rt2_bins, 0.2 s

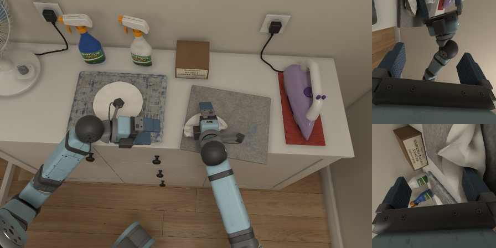R 654 274 870, 54 69 -48, -30 -38 -88, 93. L 473 330 939, 74 -57 -34, 27 -21 94, 94. Camera 327 54 1703, 29 27 -92, 73 -68 3

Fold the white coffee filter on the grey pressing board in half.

0 124 123 128 128 128 128 0 128 128 128 128 128 128 0
